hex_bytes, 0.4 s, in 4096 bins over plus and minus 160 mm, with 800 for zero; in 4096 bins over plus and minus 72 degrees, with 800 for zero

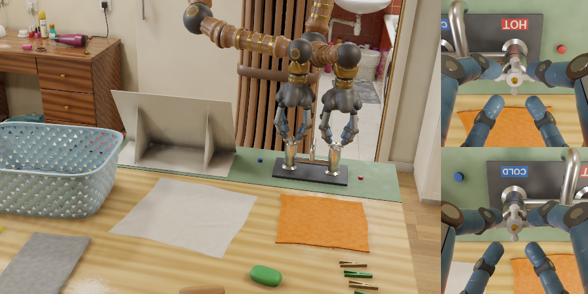R 265 748 1649, 0 100 0, 54 0 -84, 46, tips 0 -33 179, 33 0 179, 0 33 179, -33 0 179. L 410 748 1617, 0 100 0, 84 0 54, 47, tips 0 33 179, 34 0 179, 0 -33 179, -34 0 178. Base. Camera 899, 1 44 90, 100 -2 0

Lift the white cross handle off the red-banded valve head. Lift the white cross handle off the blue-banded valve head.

8037FF8E5800800800D7D8008478007C28008028007B480183D80080180480A8EB7FC8067FCD848007B88007C58008018008537F6825800801800800800
